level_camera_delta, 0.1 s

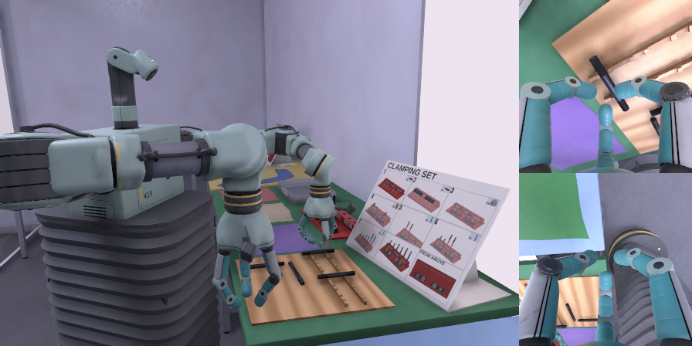R -30 326 578, 1 100 0, -91 1 41, 25, tips 0 -21 147, 18 11 147, -18 10 147. L 166 442 1066, 0 100 0, 17 0 -99, 24, tips 0 21 133, 17 -10 132, -18 -10 133. Base. Camera 486, -1 20 98, 100 3 0

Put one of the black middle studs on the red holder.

R500500500500500500501t500500500i501500500m500500500 L500506500500500500501t500500500i500499500m500500500 B500500500
